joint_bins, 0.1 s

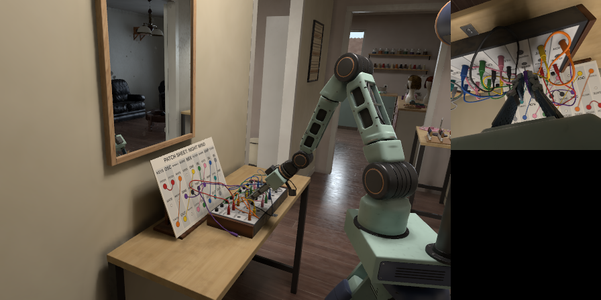R joints 68 30 18 136 -29 -25 -3, 408 -333 904, 62 -28 -73, 38 93 -3, 11. Torso joints 361. Base. Camera 430 883 1450, 8 -96 -28, -100 -9 3

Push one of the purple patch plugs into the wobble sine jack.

126 131 125 131 131 118 123 0 128 128 128 128
